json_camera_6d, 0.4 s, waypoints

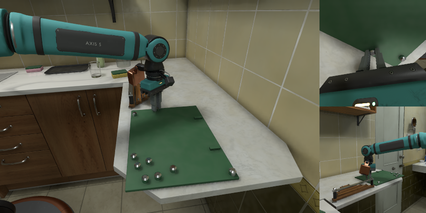R -14 1 685, 2 87 49, -65 38 -65, 16. Camera 1270, -3 -87 -49
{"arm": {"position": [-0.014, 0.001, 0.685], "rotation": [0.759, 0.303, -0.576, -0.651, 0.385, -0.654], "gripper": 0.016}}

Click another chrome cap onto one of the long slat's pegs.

{"arm": {"position": [-0.021, -0.069, 0.662], "rotation": [0.832, 0.255, -0.493, -0.555, 0.418, -0.719], "gripper": 0.000}}
